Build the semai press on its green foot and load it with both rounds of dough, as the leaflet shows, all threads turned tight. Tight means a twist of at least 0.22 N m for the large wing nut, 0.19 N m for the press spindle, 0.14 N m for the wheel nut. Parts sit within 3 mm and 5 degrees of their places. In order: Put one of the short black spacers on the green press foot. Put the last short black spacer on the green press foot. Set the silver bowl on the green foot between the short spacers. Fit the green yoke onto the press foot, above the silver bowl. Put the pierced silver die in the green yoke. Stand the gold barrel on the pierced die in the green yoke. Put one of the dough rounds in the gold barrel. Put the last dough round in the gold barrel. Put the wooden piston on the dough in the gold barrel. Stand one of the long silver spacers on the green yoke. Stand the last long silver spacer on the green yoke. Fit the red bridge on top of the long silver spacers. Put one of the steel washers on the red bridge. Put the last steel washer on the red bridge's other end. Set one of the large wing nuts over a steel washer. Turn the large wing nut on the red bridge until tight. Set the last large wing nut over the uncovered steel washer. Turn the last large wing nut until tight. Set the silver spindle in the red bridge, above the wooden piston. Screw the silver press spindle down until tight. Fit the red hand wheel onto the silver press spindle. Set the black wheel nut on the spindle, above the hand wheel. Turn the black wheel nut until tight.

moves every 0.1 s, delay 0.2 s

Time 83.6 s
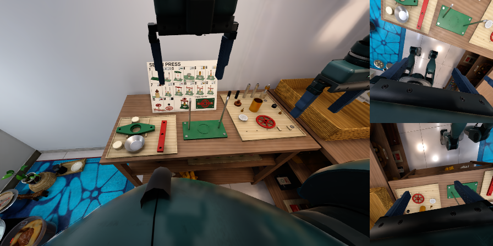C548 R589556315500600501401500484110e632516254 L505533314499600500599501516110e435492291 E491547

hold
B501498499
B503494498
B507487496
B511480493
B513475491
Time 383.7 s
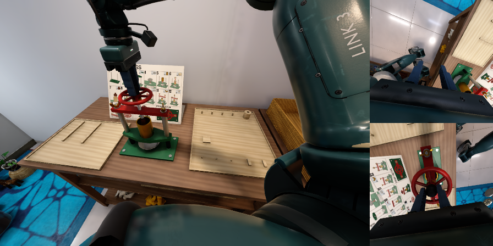C542 R462546341500600499492499400027e531485312 L411544272500600500502500600042e372520216 E476542

hold
R500499502501501500511
hold
hold
hold
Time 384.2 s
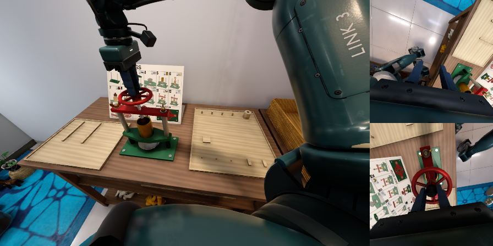C542 R462546342500600500490500400031e530485312 L411544272500600500502500600042e372520216 E476542

R500500499500496500500
R500501499500476500500
R500501500499456500500
R500500500499446500500
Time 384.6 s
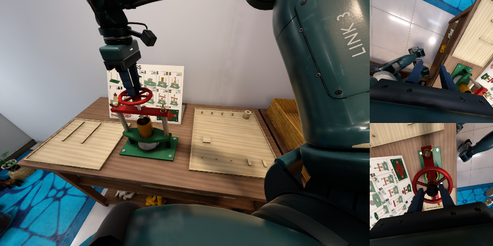C542 R462546342500600500496500400037e531485312 L411544272500600500502500600042e372520216 E476542

R500500500499444500500
R499500500500444500500
R500500500500444500500
R500500499499444499500e502508507
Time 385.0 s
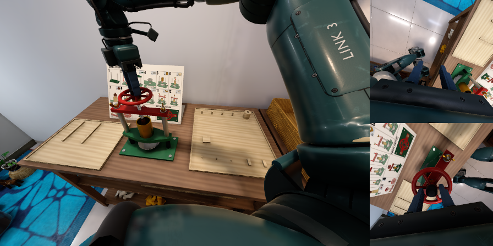C542 R462546342500600500569500427037e533489316 L411544272500600500502500600042e372520216 E476542

R500501500499444499500
R499500500499444500500
R500500500499447500463
R500500500500467500500
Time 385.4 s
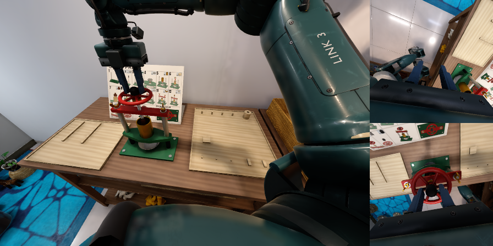C542 R462546342500600500600500502037e534493320 L411544272500600500502500600042e372520216 E476542

hold
hold
R500500500500500500500
hold
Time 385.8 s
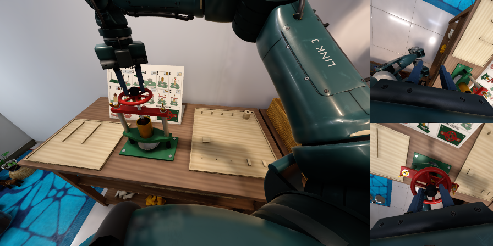C542 R462546342500600500591500541037e534496322 L411544272500600500502500600042e372520216 E476542

hold
hold
R500500500500504500500
R500500500500523500500
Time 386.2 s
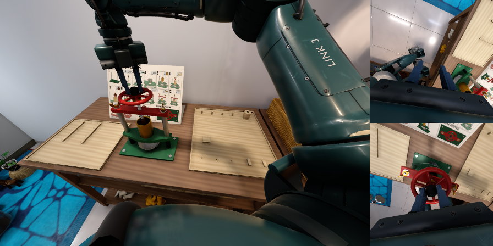C542 R462546342500600500591500541026e534496322 L411544272500600500502500600042e372520216 E476542

R500500500501545500500
R501500501501556500500e498488490
R501500500501558500500
R500500500501558500500
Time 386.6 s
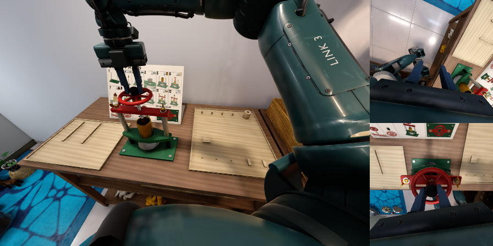C542 R462546342500600500600500500028e534495321 L411544272500600500502500600042e372520216 E476542

R500500500500559500500
R500500500500559500500
R500500500501558500500
R499499500501558500500e494488486
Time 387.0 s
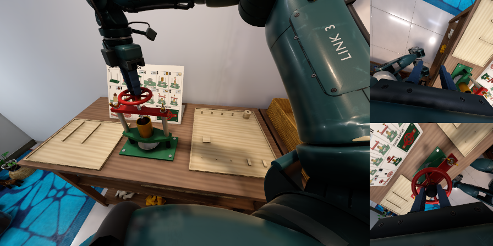C542 R462546342500600500567500426027e533490317 L411544272500600500502500600042e372520216 E476542

R499499501501555500500
R499499501501536501500
hold
hold
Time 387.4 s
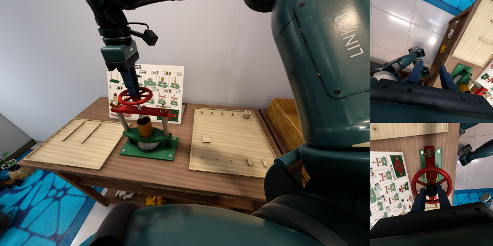C542 R462546341501600500502500400028e531486312 L411544272500600500502500600042e372520216 E476542

hold
hold
R500500502500501500512
hold
R501500500
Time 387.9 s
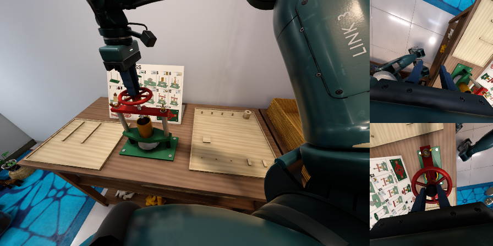C542 R462546341500600500491500400027e531485312 L411544272500600500502500600042e372520216 E476542

hold
hold
hold
R500490500
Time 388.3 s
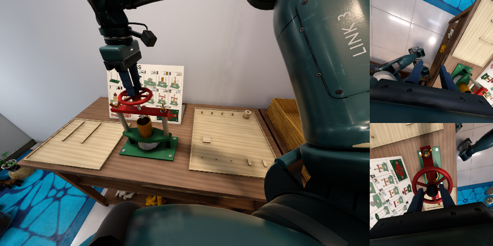C542 R462546342500600500490500401038e531485312 L411544272500600500502500600042e372520216 E476542

R501479499500499500500
R505472494500492500500
R511473486500484500500
R522481476500470500500
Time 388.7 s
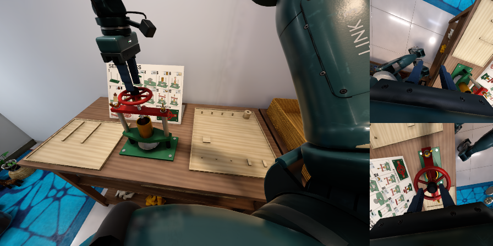C542 R462541342500600500490500400038e531484311 L411544272500600500502500600042e372520216 E476542

R532491466499458499500
R537495461499452499500
R536495460499452500500
R532496465499457500500
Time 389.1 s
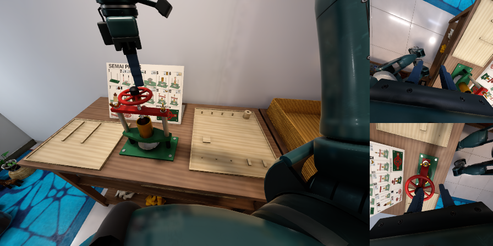C542 R473533330500600500541500409038e543479309 L411544272500600500502500600042e372520216 E476542

R526497471499465499500e529501499
R519498479499475499500
R513498486500483499500
R506499494500491500500
